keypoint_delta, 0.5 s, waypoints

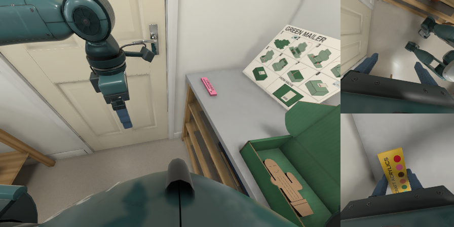R 774 377 140, 0 100 1, -95 0 -30, 49. L -124 250 249, 0 100 0, 30 0 -95, 100. Base. Head 3 47. Camera 435, 0 73 68, 100 0 0

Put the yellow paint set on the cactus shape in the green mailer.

R499415499497501498505500501 L500500500500500500500500500 B500500500
